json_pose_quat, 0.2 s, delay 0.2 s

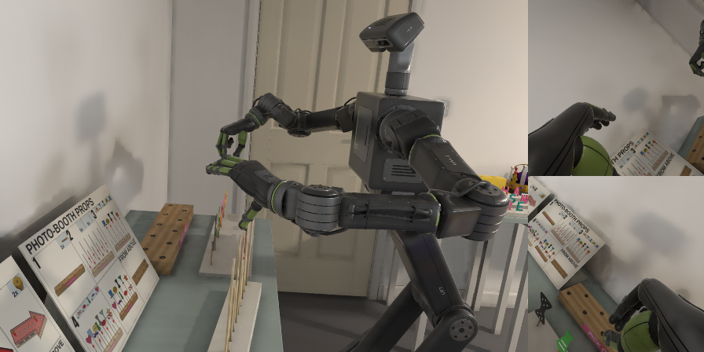R 481 -137 1066, 16 18 -97, 91 35 22, 6, tips 15 32 125, 16 56 126, 4 50 122, -10 40 66, -22 38 59. L 448 415 1109, 55 -56 -62, -44 45 -78, 96, tips 15 12 123, 21 -106 124, 4 -106 125, -13 -107 122, -28 -104 102. Base. Camera 426 1276 1371, -4 -97 -24, -100 2 8
{"right": {"position": [0.481, -0.137, 1.066], "rotation": [0.017, 0.557, 0.821, 0.123], "gripper": 0.006, "thumb": [0.015, 0.032, 0.125], "index": [0.016, 0.056, 0.126], "middle": [0.004, 0.050, 0.122], "ring": [-0.010, 0.040, 0.066], "little": [-0.022, 0.038, 0.059]}, "left": {"position": [0.448, 0.415, 1.109], "rotation": [0.164, -0.340, 0.834, -0.402], "gripper": 0.096, "thumb": [0.015, 0.012, 0.123], "index": [0.021, -0.106, 0.124], "middle": [0.004, -0.106, 0.125], "ring": [-0.013, -0.107, 0.122], "little": [-0.028, -0.104, 0.102]}, "base": [0.000, 0.000, 0.000]}

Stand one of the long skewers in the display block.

{"right": {"position": [0.480, -0.129, 1.068], "rotation": [0.020, 0.557, 0.822, 0.120], "ring": [-0.010, 0.040, 0.067], "little": [-0.021, 0.038, 0.059]}, "left": {"position": [0.447, 0.423, 1.106], "rotation": [0.164, -0.341, 0.832, -0.405]}, "base": [-0.025, 0.083, 0.197]}
